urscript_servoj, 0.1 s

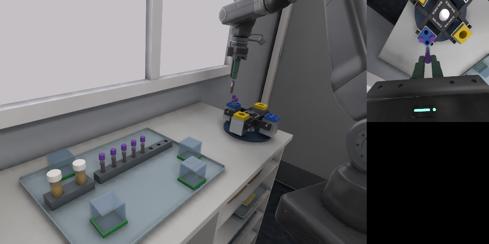R joints -2 44 61 0 76 -68, 660 -49 1047, 0 0 -100, -93 36 0, 14. Torso joints 484. Base. Camera -130 561 1264, 81 -41 -42, -41 -91 8
servoj([-0.0264, 0.7625, 1.0599, 0.0034, 1.3200, -1.1789])
rq_move(222)
set_torso([0.484])
set_base([0.000, 0.000, 0.0000])

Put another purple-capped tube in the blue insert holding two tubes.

servoj([-0.0216, 0.7842, 1.0840, 0.0002, 1.2719, -1.1829])
rq_move(233)
